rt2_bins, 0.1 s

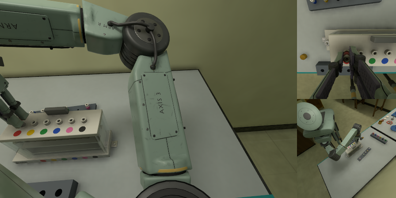R 264 447 188, 1 0 -100, 50 -87 0, 12. Base. Head 26 46. Camera 228 35 481, 62 30 -72, 44 -90 0

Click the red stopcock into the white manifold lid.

0 128 128 123 128 128 128 239 128 128 128 128 128
